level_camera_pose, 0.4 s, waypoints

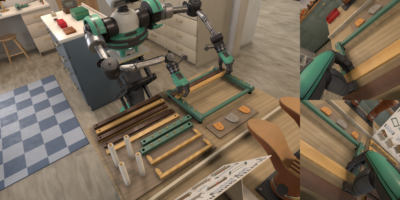R 114 763 937, 0 100 -1, 53 0 -85, 23, tips 14 27 125, 23 64 126, 6 65 125, -10 43 56, -22 42 51. L 399 765 1115, 0 100 0, -53 0 85, 23, tips 15 -28 124, 24 -66 125, 7 -66 125, -10 -43 56, -22 -42 51. Base. Camera 839, -7 65 76, 99 11 0
R528691484500600499553500415023t500500500i500500500m500500500r500500500l500500500 L600691529500600500447500585023t500500500i500500500m500500500r500500500l500500500 B500500500

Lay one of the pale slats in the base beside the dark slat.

R528693484500600499553499415008t503519495i498487496m500493497r500499500 L600693529500600500447500585008t501484496i499508498m500508497l501501501
